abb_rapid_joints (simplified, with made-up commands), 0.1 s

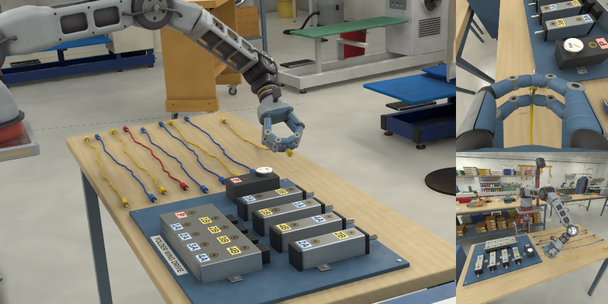R joints -9 79 50 -49 72 -137, 896 -65 75, -4 -73 -68, -99 12 -6, 0, tips 18 -4 131, 18 4 131, -18 7 132, -18 -7 132. Torso joints 567. Base. Camera 151 -1682 661, 32 89 -31, 93 -36 -7
MoveAbsJ [-9.2,79.4,50.4,-48.8,71.7,-137.3], v10, fine, tool0;
g_MoveTo 0.0;
Set_thumb [18.4,-4.3,131.0];
Set_index [18.4,4.4,131.2];
Set_middle [-18.4,7.4,131.5];
Set_ring [-18.4,-7.2,131.6];
Set_torso [567.0];
Set_base [0.0,0.0,0.0];

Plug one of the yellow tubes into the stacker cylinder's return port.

MoveAbsJ [-6.8,69.8,62.4,-51.0,67.9,-121.9], v500, fine, tool0;
Set_thumb [18.4,19.6,108.0];
Set_index [18.4,-30.5,94.3];
Set_middle [-18.4,-28.8,94.6];
Set_ring [-18.4,28.6,94.2];
Set_base [0.0,-0.2,0.0];
